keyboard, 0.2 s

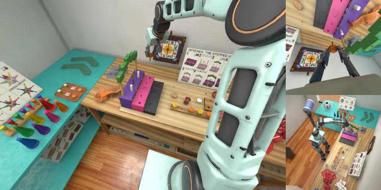R 49 381 629, -13 88 45, -94 3 -33, 34. Base. Camera 751, 0 79 62, 100 0 0

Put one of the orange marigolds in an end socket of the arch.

> a33 r21 w27 e3 x4
